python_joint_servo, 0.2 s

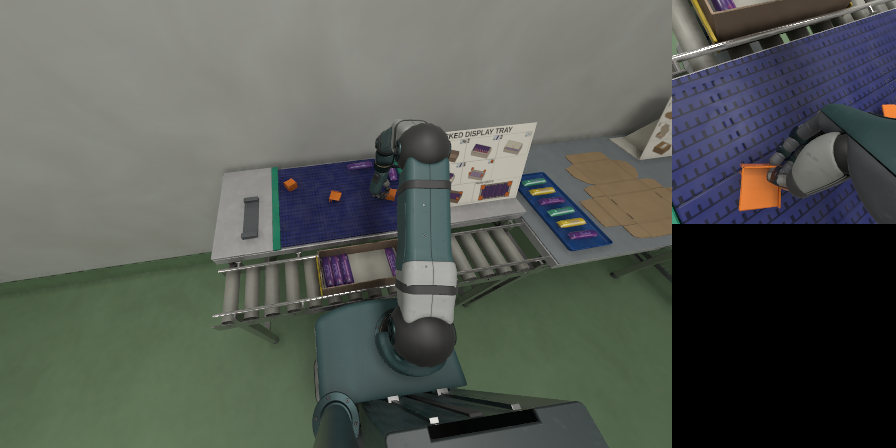R joints 8 52 78 56 -123, 618 -120 898, 17 -53 -83, -39 73 -56, 0, tips 15 40 124, 21 55 124, 4 53 124. Torso joints 670. Base. Head -7 56. Camera 11 164 1610, 56 -7 -83, -12 -99 0
arm.servo_j([0.148, 0.911, 1.360, 0.970, -2.150])
arm.gripper.move(0.000)
arm.move_thumb(0.015, 0.040, 0.124)
arm.move_index(0.021, 0.055, 0.124)
arm.move_middle(0.004, 0.053, 0.124)
torso.move(0.670)
base.move(0.000, 0.000, 0.000)
head.move(-0.121, 0.976)

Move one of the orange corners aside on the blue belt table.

arm.servo_j([0.148, 0.927, 1.348, 0.974, -2.151])
arm.move_thumb(0.015, 0.043, 0.122)
arm.move_index(0.021, 0.052, 0.124)
arm.move_middle(0.005, 0.051, 0.123)
